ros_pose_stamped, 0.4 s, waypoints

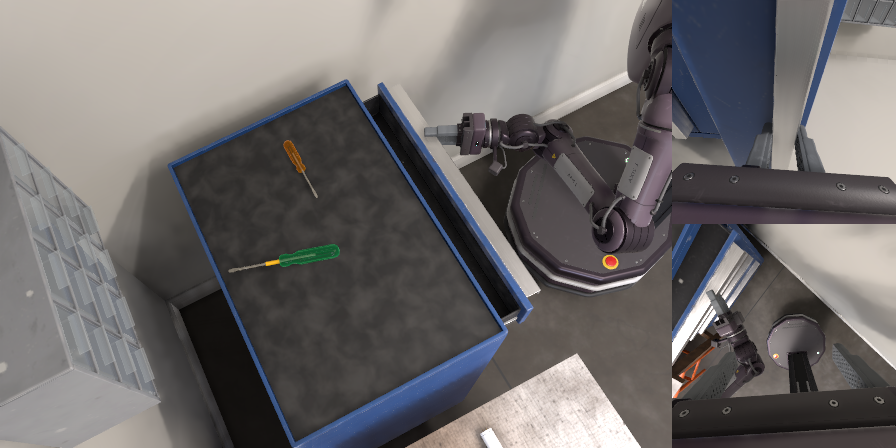R 438 74 1229, 0 0 -100, 0 -100 0, 110. L 504 282 916, 96 30 0, 0 0 100, 24. Camera 357 1026 2159, 21 -35 -91, -94 -31 -10
right_pose: {position: {x: 0.4379, y: 0.0742, z: 1.2292}, orientation: {x: 1.000, y: 0.001, z: -0.001, w: 0.002}}
right_gripper: {position: 0.1100}
left_pose: {position: {x: 0.5040, y: 0.2822, z: 0.9160}, orientation: {x: 0.419, y: 0.569, z: 0.569, w: 0.419}}
left_gripper: {position: 0.0239}

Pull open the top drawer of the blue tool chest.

right_pose: {position: {x: 0.4379, y: 0.0737, z: 1.2293}, orientation: {x: 1.000, y: 0.001, z: -0.001, w: 0.002}}
left_pose: {position: {x: 0.4507, y: 0.2270, z: 0.9152}, orientation: {x: 0.420, y: 0.570, z: 0.567, w: 0.420}}
left_gripper: {position: 0.0000}
